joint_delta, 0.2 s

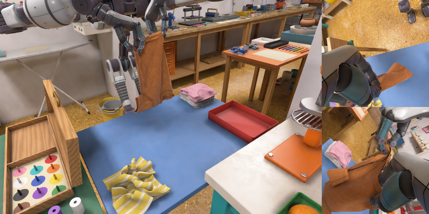R joints 113 74 -81 116 109 -49 -52, 668 -261 369, 44 7 -89, 12 98 14, 0, tips 20 48 153, 30 63 155, 4 59 154. L joints 122 23 -81 104 100 -79 -76, 643 -112 408, 61 -6 -79, 71 49 51, 0, tips 21 -53 151, 27 -68 153, 6 -66 153. Torso joints 484. Base. Camera 1412 -621 585, -73 46 -51, 55 83 -5

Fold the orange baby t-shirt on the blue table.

R504521503534462518522501t506537483i498474487m503490494 L497512500519479521548500t505472487i502519491m501509495
